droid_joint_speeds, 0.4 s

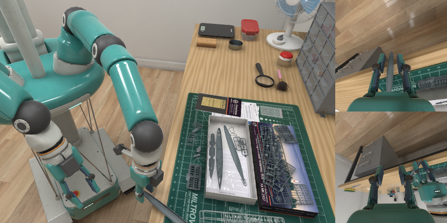R joints -16 52 90 -48 24 37, 627 -29 844, 41 13 -90, -29 96 0, 40. L joints -5 79 34 -16 69 28, 669 113 770, -1 -9 -100, -30 95 -8, 30. Torso joints 515. Camera 978 -24 1402, -60 41 -69, 57 82 0

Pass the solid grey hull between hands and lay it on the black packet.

[0.00, 0.00, 0.00, 0.00, 0.00, 0.00, 0.59, -0.04, -0.18, 0.03, 0.01, 0.17, -0.21, 0.69, 0.000]
